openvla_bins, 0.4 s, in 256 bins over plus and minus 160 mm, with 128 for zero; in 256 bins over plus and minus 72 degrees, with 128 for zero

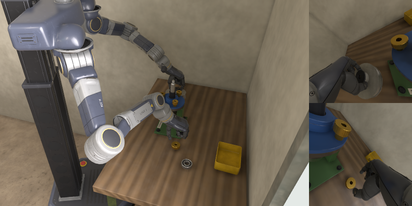R 103 151 1082, -2 82 58, 99 -5 11, 32, tips 15 14 124, 15 79 125, 6 43 74, -10 40 66, -21 39 59. L 117 -74 1321, -2 82 58, -99 5 -10, 19, tips 17 -23 124, 17 -70 125, 6 -45 63, -10 -42 56, -22 -41 51. Base. Camera 821, 2 -81 -58

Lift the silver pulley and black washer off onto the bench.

128 128 128 128 128 128 85 128 128 128 128 128 128 128 128 128 128 128 128 128 128 128 130 154 164 128 128 128 9 128 128 128 128 128 128 128 128 128 128 128 128 128 128 128 128 128 128
